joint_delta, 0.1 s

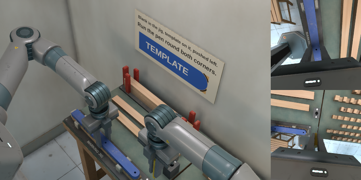R joints 95 26 -88 119 -83 92 -86, 480 -58 936, -2 0 -100, -1 -100 0, 12. L joints 95 46 -103 130 86 -80 -6, 460 201 849, 0 0 -100, 100 0 0, 33. Torso joints 631. Base. Camera 86 -416 1861, 46 52 -72, 75 -66 -1

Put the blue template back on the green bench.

R499500500501499500501488 L520501512501528487496490 B500500500
